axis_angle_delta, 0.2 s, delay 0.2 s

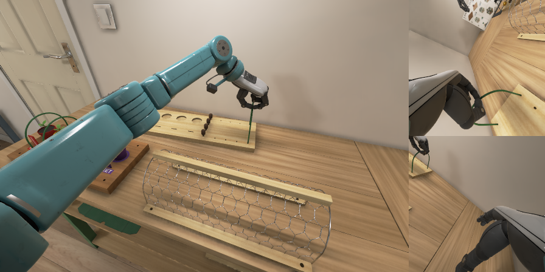R 502 -308 239, 0 0 -100, 100 0 0, 96, tips 15 -12 123, 21 106 124, 4 106 125. L 745 133 136, 35 -4 -93, -17 98 -11, 0, tips 18 -38 106, 19 -52 108, 7 -44 69. Base. Head 27 37. Camera 207 40 418, 70 37 -61, 46 -89 0

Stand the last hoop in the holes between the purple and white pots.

right position: 0.0 0.0 0.0; thumb: 0.0 0.0 0.0
left position: -3.9 4.1 2.9; rotation: 0.30 -0.88 0.37 0.1; thumb: 0.0 -0.4 -0.2; index: 0.0 0.4 -0.2; middle: 0.0 0.0 -0.4
base: 0.0 0.0 0.0
head: -0.1 0.1
